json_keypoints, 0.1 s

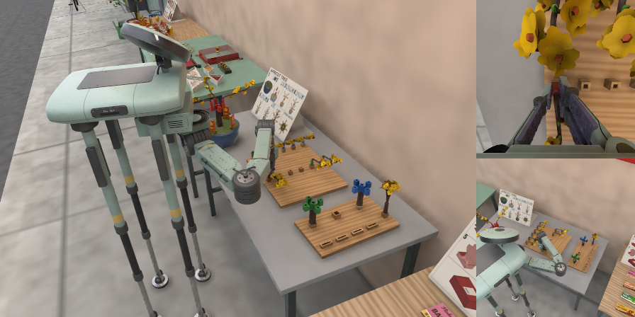R 516 36 61, 0 3 -100, 96 28 1, 11. Base. Camera 372 -1325 1070, 1 83 -56, 99 -7 -8
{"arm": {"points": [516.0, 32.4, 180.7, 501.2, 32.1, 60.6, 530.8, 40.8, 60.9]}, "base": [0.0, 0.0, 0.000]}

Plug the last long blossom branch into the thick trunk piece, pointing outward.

{"arm": {"points": [516.0, 32.2, 185.7, 506.4, 33.6, 65.7, 525.6, 39.3, 65.9]}, "base": [0.0, 0.1, 0.000]}
